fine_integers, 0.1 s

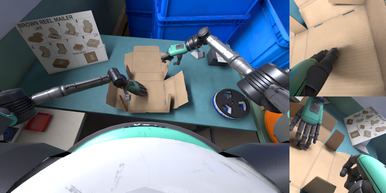R 541 -149 113, 0 16 -99, 7 98 16, 27, tips 16 18 106, 16 76 107, 6 44 74, -10 40 66, -22 39 60. L 364 83 20, -11 26 -96, -45 85 29, 30, tips 55 -104 74, 27 -143 97, 5 -153 102, -18 -145 97, -40 -123 85. Base. Head 0 63. Camera 67 1 627, 44 0 -90, 0 -100 0
54130,-14867,11300,-1103,-31200,-2508,2743,1604,1753,10634,1633,7628,10737,614,4362,7429,-971,4032,6638,-2163,3899,5958,36408,8338,2048,7281,-29743,-4441,2962,5505,-10369,7398,2704,-14328,9706,456,-15335,10186,-1761,-14456,9748,-3983,-12283,8549,0,0,0,10,11007

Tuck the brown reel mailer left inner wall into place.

54745,-14970,8400,-1156,-31273,-2327,2694,1599,1793,10647,1608,7571,10783,615,4318,7427,-975,3995,6637,-2149,3904,5953,35668,9232,325,7000,-28959,-6211,1456,5483,-10405,7406,2713,-14323,9712,706,-12648,12369,-1764,-14476,9680,-3979,-12281,8552,1,6,2,10,11005
